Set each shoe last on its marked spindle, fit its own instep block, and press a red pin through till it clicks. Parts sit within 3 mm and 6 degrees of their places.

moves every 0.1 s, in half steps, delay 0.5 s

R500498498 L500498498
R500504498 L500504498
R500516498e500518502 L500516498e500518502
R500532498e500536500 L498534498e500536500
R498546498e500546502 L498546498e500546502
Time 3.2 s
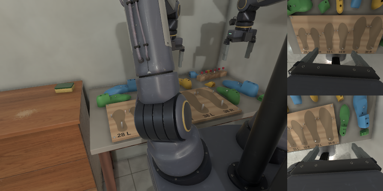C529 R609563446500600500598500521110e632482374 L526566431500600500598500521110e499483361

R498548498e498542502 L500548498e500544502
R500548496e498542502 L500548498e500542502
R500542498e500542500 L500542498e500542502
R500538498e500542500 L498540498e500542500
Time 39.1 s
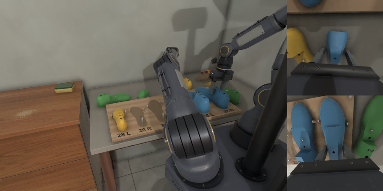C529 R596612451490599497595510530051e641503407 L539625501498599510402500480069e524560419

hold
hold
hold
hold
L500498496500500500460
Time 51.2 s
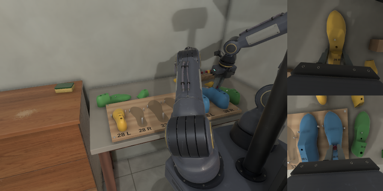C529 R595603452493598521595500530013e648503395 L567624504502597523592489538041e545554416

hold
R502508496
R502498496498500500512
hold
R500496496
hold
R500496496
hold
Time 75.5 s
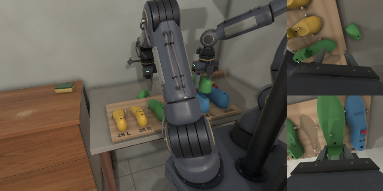C529 R568594435500600500597500523048e632502406 L506600453508600502500498600063e515511380

R486536493 L493540520502478502500
R498518498 L498522506502490502500
R502504498502500500500
hold
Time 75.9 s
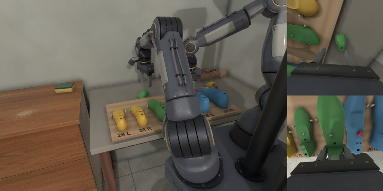C529 R548601427501600499596499529048e613503413 L500606470502600500441501581063e521524398

hold
R502500500 L500502498500506500500
R502504500 L502504498500512498500
R502506500 L502504500500514498500
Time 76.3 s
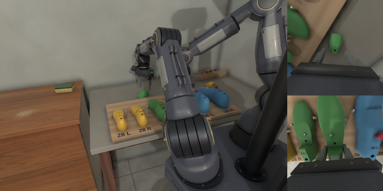C529 R543610425500600499595500530048e605505415 L498615476500600500425500567063e521532405

R500506498502500502500 L502504500500512500500
R500506498 L500508498
R502504498 L500516496500502500500
L500528498
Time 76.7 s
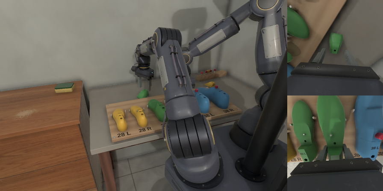C529 R543611425500600499595500530048e605505415 L498615476499600500426500568063e521532405

R500498500 L500536498
L500532498
L500522498
L502508498
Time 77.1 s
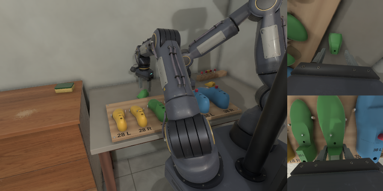C529 R543613425500600500595500530048e604506415 L498617476500600500432500573063e521533405

hold
hold
hold
R500508498
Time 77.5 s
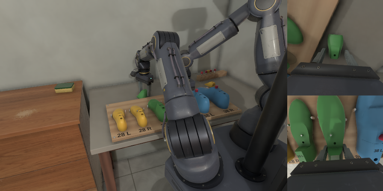C529 R543613425500600500595500530048e604506415 L498624476500600500432500574063e520535407

R500518498
R502524498
R502526498
R502520498
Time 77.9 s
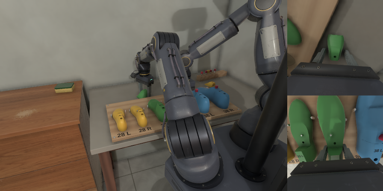C529 R543613425500600500595500530048e604506415 L499625476500600500432500574063e520536407

R500508500 L500500498
hold
R500498498
hold
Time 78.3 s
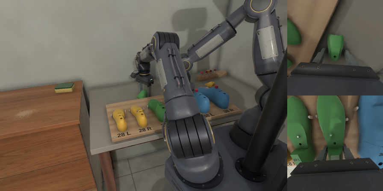C529 R543617425500600500595500530048e602507416 L498625476500600500432500574063e520536407

hold
R500500498500500500514 L500498498500500500460
L500498498500500500460
L500498500500500500460
hold
L502498498502500500460
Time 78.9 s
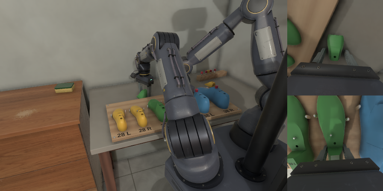C529 R543621425500600500595500530048e599508417 L498625476500600500432500574063e520536407

L502498498502500500490
R502494498 L500498498500500500490
R502486500 L500498498500500500490
R500468498
R500450498
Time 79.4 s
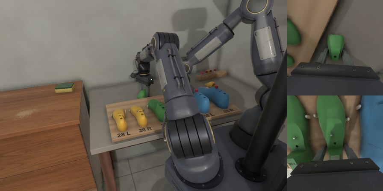C529 R543621425500600500595500530062e599508417 L498625476500600500432500574046e520536407

R500432498 L502494498
R502422500 L500484498
R509424509500498500500 L502466498500502500500
R523438521 L504448496500506500500
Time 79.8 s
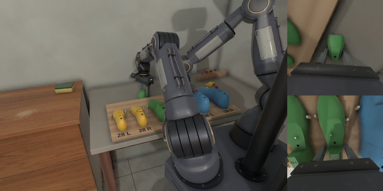C529 R543619425500600500595500530062e600507417 L498625476500600500432500574046e520536407

R540456541500496500500 L513432487500516500500
R556476562500494500500 L526424472500532500500
R567490576500492498494 L541432456500554502500
R577496585500492498500 L556448441500574502500
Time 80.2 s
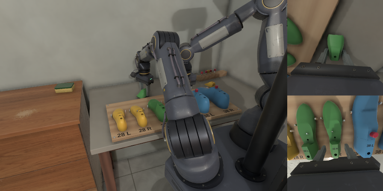C529 R544604425500600500595500530062e608504413 L498623476500600500432500574046e520535407

R581498587500492500500 L564468432498586500500
R583498589502492500500 L569484428498592500500
R579500587502492500500 L566496430498590500500
R579500587500492498500 L567498428498592500500
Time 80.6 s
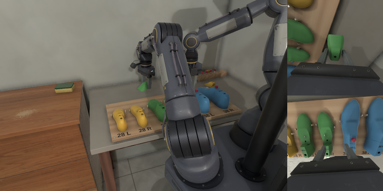C529 R553596436499600500594501534062e619503412 L502609472500600501447499585046e521527401

R579498587500492498500 L567498428500592500500
R577498587502492500500 L567498428500590500500
R579506587502492500500 L564498430498588500500
R581518587502492498500 L562498436498582500500
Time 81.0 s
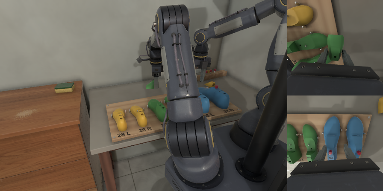C529 R570595456500600500592501540056e627503414 L516603458500600501509499600046e523515387

R579536587502492498500 L549500447500568500500
R575554583502492500500 L534504462500548500500
R564564570502492500500 L521516477498528500500
R551566555 L509532489500512500500
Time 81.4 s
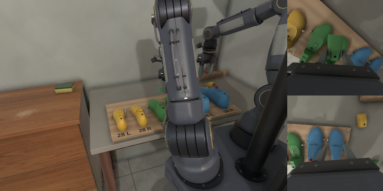C529 R588596475500600500589501545056e631505417 L531603442500600501571500571046e521507375

R532556536500496500500 L502536496
R513536517 L498530498
R504516504 L498518498
R500504498 L498506496
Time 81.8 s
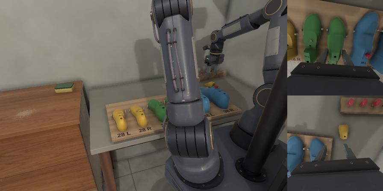C529 R605605494500600500586500550056e630510427 L541604432499600500595500532046e520505369

hold
hold
hold
hold
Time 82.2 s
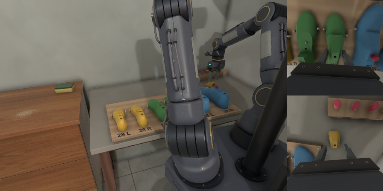C529 R611616501500600499585501553056e630517437 L541611432499600500596501529046e521506372

hold
R496496498
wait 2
R500498496
hold
R500500498
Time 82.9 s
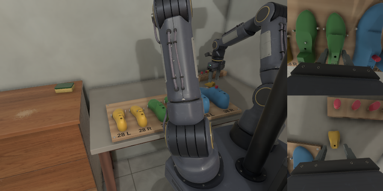C529 R611616501500600500585500553056e630517437 L541612432499600500596500530046e521506372

R500508498502502500500 L502500494
R500518498502504500500 L502502492
R500530498500504498500 L502502492
R500536498 L500504494
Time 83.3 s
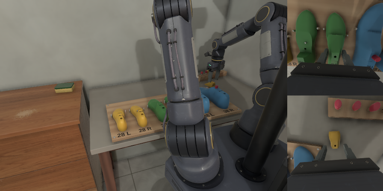C529 R610616501500600500585500553056e630517437 L541612432499600500596500530046e521506372

R498528498502502500500 L500506496
R500516496 L500508496
R500508498500500500500 L500508496
L500506498
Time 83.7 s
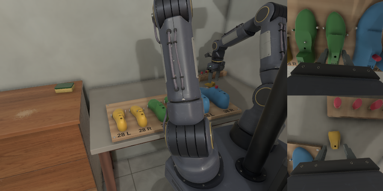C529 R611618501500600500586500551056e630517437 L542612431499600501596500530046e521506372

R498498498 L500504498
hold
hold
hold
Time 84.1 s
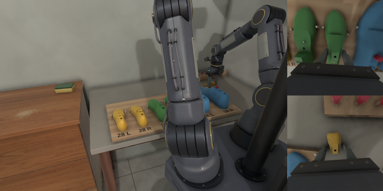C529 R611624501500600501587499550056e629519440 L542613431499600501595500530046e521506373

R500496498500500500460 L500500498500502500514
R500496498500500500460
R500498498500500500460
hold
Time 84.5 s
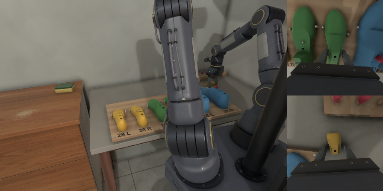C529 R611625501500600500587500550056e628520440 L542614431499600500595500530046e521506373

R498498498500500500460
R498498498502500500490
R498492498502500500490 L498494496
R500484498500500500490 L498486496
R494466494 L498468498
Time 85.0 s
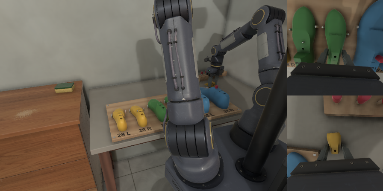C529 R611625501500600500587500550039e629520440 L542614431499600500596501529054e521506373

R483444485 L500448500
R464428472500502500500 L496438496
R441422454500504500500 L489436491
R421432441500504500500 L469446482
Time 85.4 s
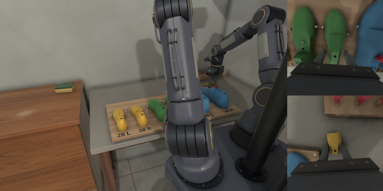C529 R611624501500600501587500550038e629519440 L542614430499600500596501529060e521506373

R406448430500504500500 L446462473
R399470424500506500500 L422480461
R397486421500506500500 L405492450
R399496422500506500500 L395498443
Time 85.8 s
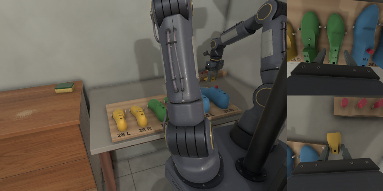C529 R605612497500600500587500549038e629515434 L541603430499600500596500529060e520504367

R401498424 L393500443
R402500426498504502500 L395500445
R400500426498506502500 L393498445498498500500
R402500426500506500500 L395498445
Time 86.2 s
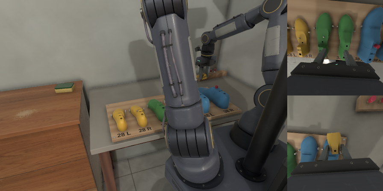C529 R585603482500600501589499546038e626509425 L528596424500600501596500529060e514502357

R401498424500506500500 L393500445
R402498426500506502500 L395500445
R402498426500504502500 L395498445
R401500424500504500500 L393498443
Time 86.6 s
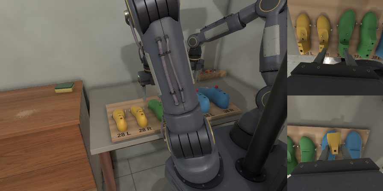C529 R563603465500600500591500542038e618507422 L505596412500600501596500529060e507502343

R401500422500506500500 L393500445
R402500426500506502500 L397500448
R404498428500506502500 L397498446
R404498428 L395498445
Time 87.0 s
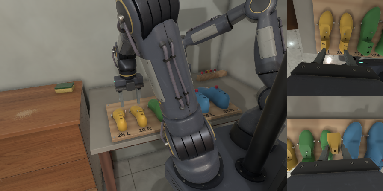C529 R541603449500600500592499538038e606507420 L482596400501600500596499530060e504502334

R404498426500504502500 L397500446
R412502432500506502500 L395500445
R429508444 L395498445
R450520461500502500500 L401498450
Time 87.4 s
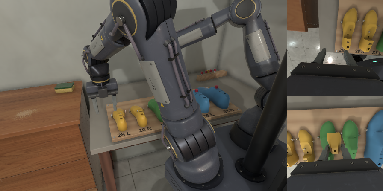C529 R519603432501600500594499534038e590511416 L458596388501600500595499530060e503503333

R473536478 L417498455e458526537
R491542491 L436498466
R498532496 L459498477
R502518500 L479498487500500500500
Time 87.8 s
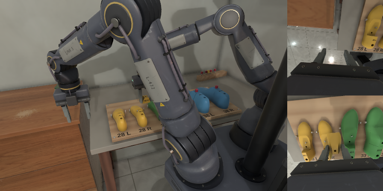C529 R499603417501600500595499531038e573517409 L434596376501600500595499530060e497505339

hold
L500498500
hold
hold
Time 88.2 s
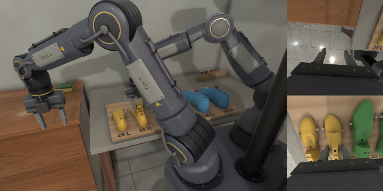C529 R493611413501600500595499530038e565523406 L417596367500600500596500530060e489510346

hold
hold
R506498500 L506498500
hold
L504496500
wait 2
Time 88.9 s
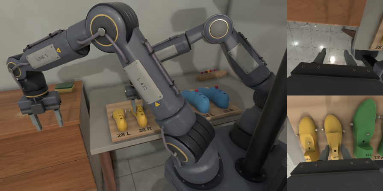C529 R493612413501600500595499530038e565523406 L415596366501600500596499529060e486512347

R502500496
R502502494500502502500
R502504492
R504504494
R504506496
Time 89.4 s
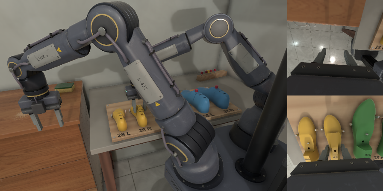C529 R493612413501600500595499530038e565523407 L416596366501600500596499530060e487511347

R502508498
R502508500
R502506500
hold
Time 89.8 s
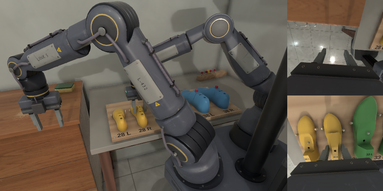C529 R493613412500600500596500530038e565523406 L416596366501600500596499530060e487511347

hold
R502498500
hold
hold
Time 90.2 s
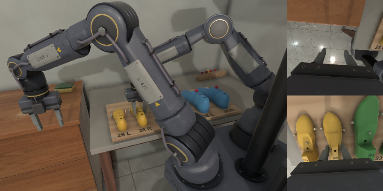C529 R493615412500600500596500530038e565523406 L416596366501600500596499530060e487511347

hold
R502498498500500500514
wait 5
R504496500
R504490500
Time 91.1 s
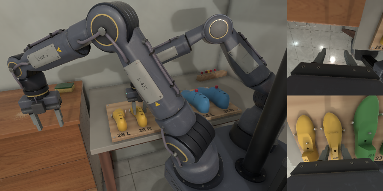C529 R493615412500600500596500530043e565524406 L416596366501600500596499530060e487511347

R502476500
R502454498
R506444502
R515450511
R531466524
R551482545502500500500
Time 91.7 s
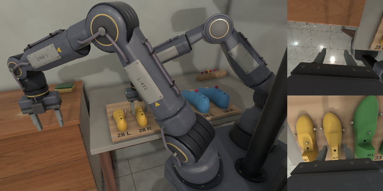C529 R494614412500600500596500530052e565523406 L416596366501600500596499530060e487511347

R568492564504500500500
R584496575504500502500
R591498584504500502500
R591498584504500500500
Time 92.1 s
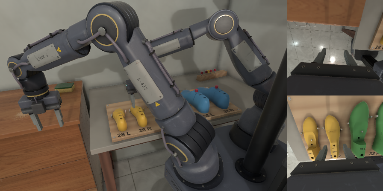C529 R495604413500600500596500530052e569520406 L416596366501600500596499530060e487511347

R593500586504500500500
R591500584504500500500
R593498584504500500500
R593498584504500500500
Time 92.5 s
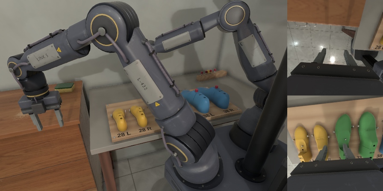C529 R508602426499600502595500530052e580513411 L415596366501600500596499530060e487511347

R591498584504500500475
R591498584506500500500
R591498584506500502500
R593498584
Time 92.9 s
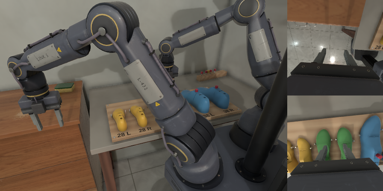C529 R525602443498600505595500530052e595509417 L416596366501600500596499530060e487511347

R591498584504500500500
R591498586504500500500
R591498584504500502500
R591500584506500502500
